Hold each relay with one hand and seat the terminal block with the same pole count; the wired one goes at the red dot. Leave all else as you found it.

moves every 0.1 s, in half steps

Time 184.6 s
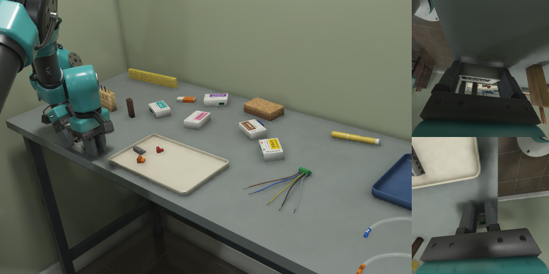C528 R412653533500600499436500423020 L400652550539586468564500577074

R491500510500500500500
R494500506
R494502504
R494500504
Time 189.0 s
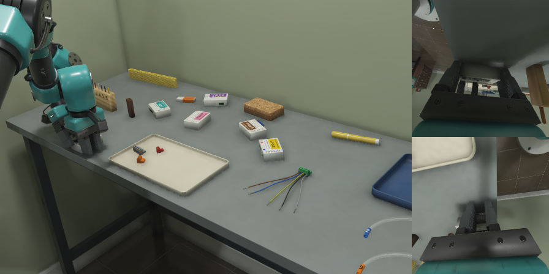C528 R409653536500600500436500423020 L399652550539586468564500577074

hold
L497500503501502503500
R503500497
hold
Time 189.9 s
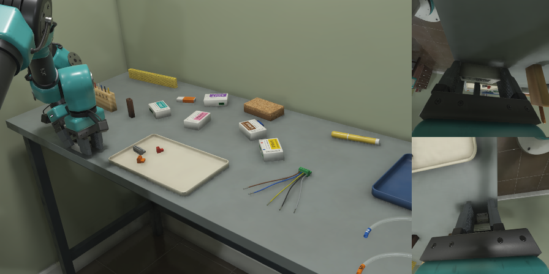C528 R409653536500600499436500423029 L399652550538587468564500577074

R503496497
R509490492 L500500500500500500520
R516482489
R521478488500504500500
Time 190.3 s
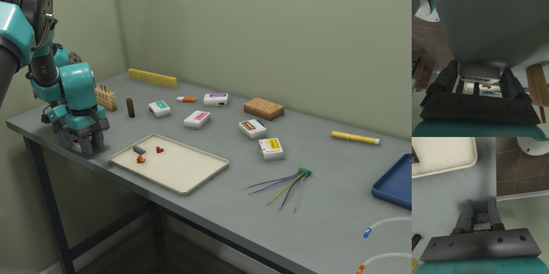C528 R410652535500600499436500423029 L399652550538587468564500577084

R524474491504514501500
R526476498506524502504
R527482513509538505500
R526490523510552508506
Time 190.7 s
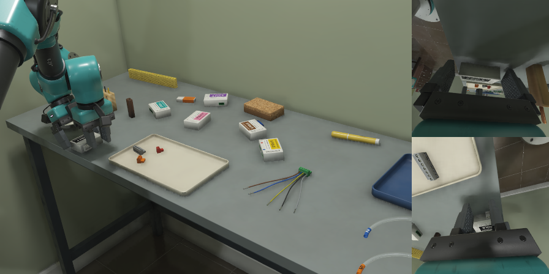C528 R416646534498600504423501436033 L399652550538587468564500577094

R524496531511558510500
R522498535513562513500
R522498537512564514500
R522496535511562516505
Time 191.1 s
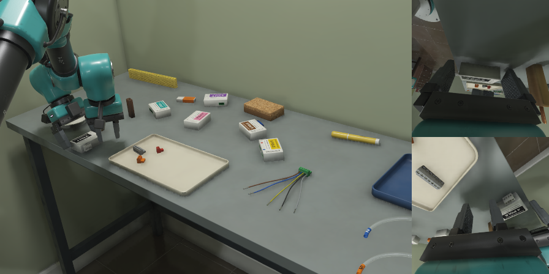C528 R421645542494599514403497477035 L399652550538587468564500577094

R522496535511562518500
R524496537511560518503
R524496537508562520500
R524496535507562523503
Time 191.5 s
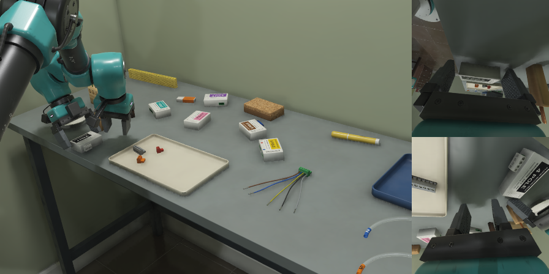C528 R426644550489596525404483523043 L399652550538587468564500577094

R522496535508560526500
R522498535508560526500
R522496537506558527500
R524496537505558529505
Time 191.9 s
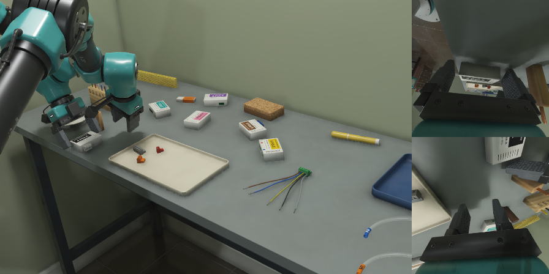C528 R431644557484592536429464561046 L399652550538587468564500577094

R524496535505558531500
R522496535504556533503
R522496535504554533500
R522496535503554535500
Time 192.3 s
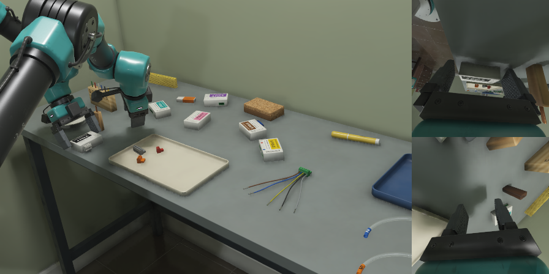C528 R436643565480587546471450582054 L399652550538587468564500577094

R524496535503554537500
R524496535502554539505
R522494535500552540500
R522496535499550542503
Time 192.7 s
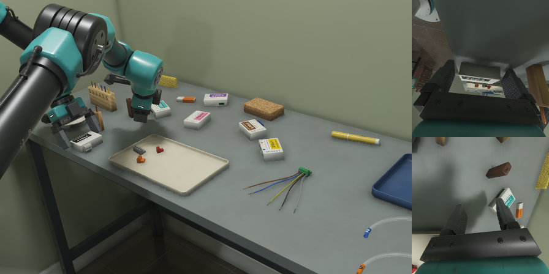C528 R441642573477580555521449583059 L399652550538587468564500577094

R524496535501548542500
R524496535500548544500
R522494535500548546500
R522496535497546547505
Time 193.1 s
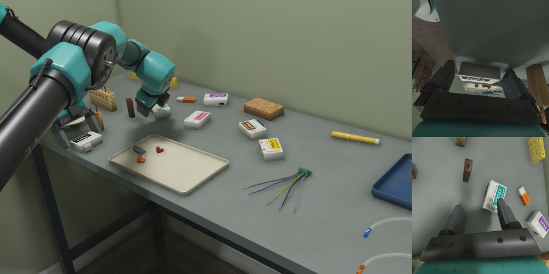C528 R445641580473573563560461570062 L399652550538587468564500577094

R523498533498542546500
R521500532498538544500
R519502527498532539500
R515508520498524531500
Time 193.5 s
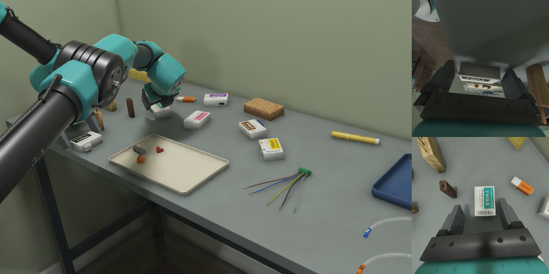C528 R450641588470564570589492546067 L399652550538587468564500577094

R509510511500514519500
R504510508499508508500
hold
R500502500
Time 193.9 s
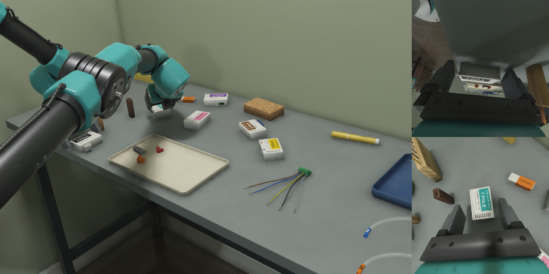C528 R452642590469562572592500539067 L399652550538587468564500577094

hold
hold
hold
R500504500
R500510500
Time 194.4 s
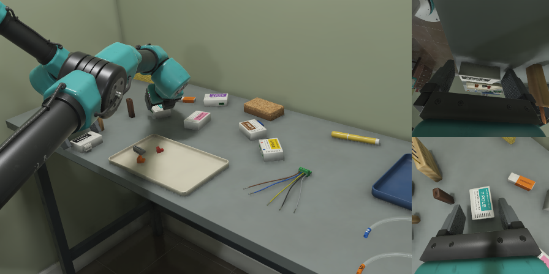C528 R452643589469562572592500539067 L399652550538587468564500577094

R500518500502498501500
R499522502
R500526500500500500500
R500524500
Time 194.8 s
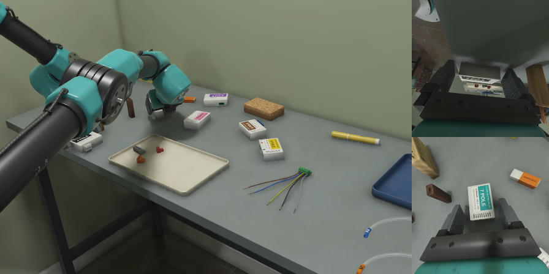C528 R452647590469561572592500540067 L399652550538587468564500577094

R502518501
R502512501
R500506500
R500502500
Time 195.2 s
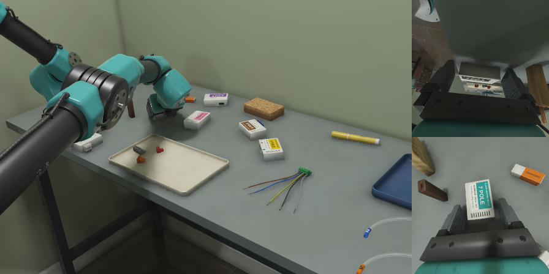C528 R452650590469562572592500539067 L399652550538587468564500577094

hold
R500500500500500500460
R500500500500500500460
R500500500500500500460
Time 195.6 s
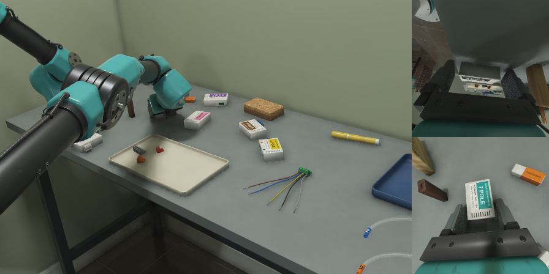C528 R452650590469562572592500539059 L399652550538587468564500577094

R500498500500500500460
R500500500500500500490
R500500500500500500490
R500500500500500500490
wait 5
R500492500 L500494500
